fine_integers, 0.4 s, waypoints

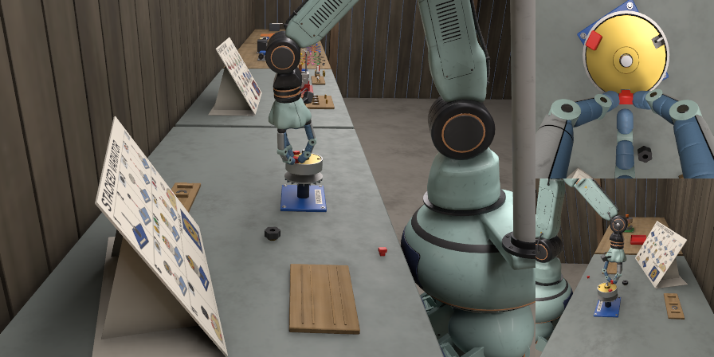R 299 -100 126, -10 -17 -98, -51 86 -9, 13, tips 0 -15 147, 14 10 147, -10 6 144. Base. Camera 306 1012 512, 5 -93 -37, -100 -5 0
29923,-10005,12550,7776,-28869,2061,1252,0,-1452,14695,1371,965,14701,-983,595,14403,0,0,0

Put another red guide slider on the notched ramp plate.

29726,-10334,12445,8109,-30099,346,20,0,-966,14498,845,368,14404,-1017,643,14392,-3,-4,-1
